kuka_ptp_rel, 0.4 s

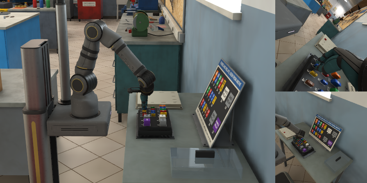R joints 25 9 7 127 43 64 -131, 350 17 39, -1 6 -100, 7 100 6, 0, tips 12 32 104, 20 45 105, 5 46 105. Torso joints 523. Base. Camera 313 -1685 681, 0 95 -31, 100 0 1

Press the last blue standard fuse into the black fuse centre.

PTP_REL {A1 0.08, A2 0.43, A3 -0.07, A4 0.04, A5 0.04, A6 -0.28, A7 -0.42}
GRIP(0.0)
SET_thumb({thumb_x 0.0, thumb_y 6.5, thumb_z -3.3})
SET_index({index_x -0.3, index_y -3.7, index_z -1.1})
SET_middle({middle_x 0.2, middle_y -3.4, middle_z -1.4})
